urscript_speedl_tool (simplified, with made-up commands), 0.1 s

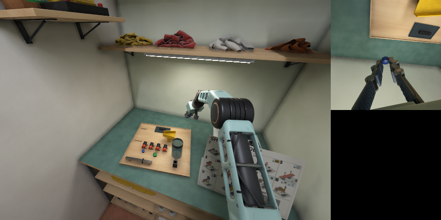R 178 564 759, -12 85 51, -97 0 -23, 19. Base. Camera 756, 0 56 83, 100 0 0

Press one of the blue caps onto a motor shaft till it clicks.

speedl(in_tool([0.035, -0.222, -0.088, 0.13, -0.03, 0.20]), a=5)
rq_move(255)
set_base([0.000, 0.000, 0.00])
